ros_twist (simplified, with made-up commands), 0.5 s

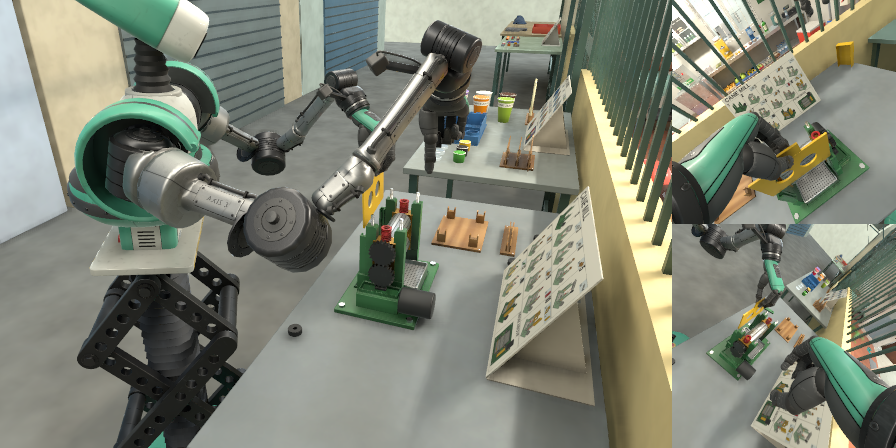R 498 -223 421, -1 -1 -100, 33 94 -1, 21, tips 15 22 125, 15 71 125, 7 44 74, -10 40 66, -21 39 60. L 466 58 303, -7 -19 -98, -77 64 -7, 0, tips 14 -38 124, 19 -53 126, 4 -52 124, -12 -48 121, -27 -50 109. Base. Camera 220 -1010 706, 13 89 -44, 99 -15 -1

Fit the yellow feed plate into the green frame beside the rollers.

right_twist: {linear: {x: 0.000, y: 0.000, z: 0.000}, angular: {x: 0.00, y: 0.00, z: 0.00}}
right_gripper: {position: 0.021}
right_thumb: {thumb_x: 0.000, thumb_y: 0.000, thumb_z: 0.000}
right_index: {index_x: 0.000, index_y: 0.000, index_z: 0.000}
right_middle: {middle_x: 0.000, middle_y: 0.000, middle_z: 0.000}
right_ring: {ring_x: 0.000, ring_y: 0.000, ring_z: 0.000}
right_little: {little_x: 0.000, little_y: 0.000, little_z: 0.000}
left_twist: {linear: {x: -0.001, y: 0.000, z: -0.025}, angular: {x: 0.01, y: 0.00, z: -0.01}}
left_gripper: {position: 0.001}
left_thumb: {thumb_x: 0.002, thumb_y: 0.002, thumb_z: 0.001}
left_index: {index_x: 0.000, index_y: 0.000, index_z: 0.000}
left_middle: {middle_x: 0.000, middle_y: 0.000, middle_z: 0.000}
left_ring: {ring_x: 0.001, ring_y: -0.002, ring_z: 0.000}
left_little: {little_x: 0.000, little_y: 0.000, little_z: 0.000}
cmd_vel: {linear: {x: 0.000, y: 0.000}, angular: {z: 0.000}}
